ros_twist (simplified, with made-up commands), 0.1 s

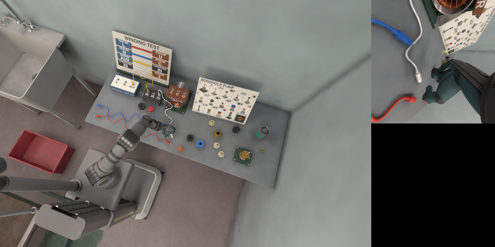R 442 -235 43, -43 -48 -77, 75 -66 0, 14, tips 14 21 91, 14 58 92, 5 37 62. Base. Camera 127 -429 1416, 30 9 -95, 34 -94 2

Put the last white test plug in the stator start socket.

twist: {linear: {x: 0.010, y: -0.006, z: -0.036}, angular: {x: 0.00, y: 0.00, z: 0.09}}
gripper: {position: 0.014}
thumb: {thumb_x: 0.000, thumb_y: 0.000, thumb_z: 0.000}
index: {index_x: 0.000, index_y: 0.000, index_z: 0.000}
middle: {middle_x: 0.000, middle_y: 0.000, middle_z: 0.000}
cmd_vel: {linear: {x: 0.000, y: 0.000}, angular: {z: 0.00}}
